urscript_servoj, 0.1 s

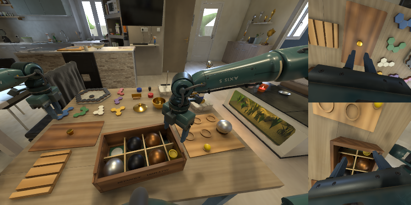R joints 120 35 -118 116 -71 71 -51, 389 -123 144, -1 0 -100, -84 -54 1, 77. L joints 100 52 -99 66 -84 92 -77, 550 408 153, 0 1 -100, 100 -2 0, 26. Torso joints 321. Base. Camera 117 -10 487, 82 -9 -57, -11 -99 0
servoj([2.0967, 0.6040, -2.0588, 2.0213, -1.2336, 1.2464, -0.8910]) # right
rq_move(77) # right
servoj([1.7496, 0.9007, -1.7297, 1.1539, -1.4698, 1.6038, -1.3415]) # left
rq_move(195) # left
set_torso([0.321])
set_base([0.000, 0.000, 0.0000])

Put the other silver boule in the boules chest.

servoj([2.1278, 0.7667, -2.1241, 2.0089, -1.2568, 1.2839, -0.9714]) # right
servoj([1.7512, 0.9010, -1.7296, 1.1549, -1.4702, 1.6055, -1.3408]) # left
set_base([0.000, 0.000, 0.0001])
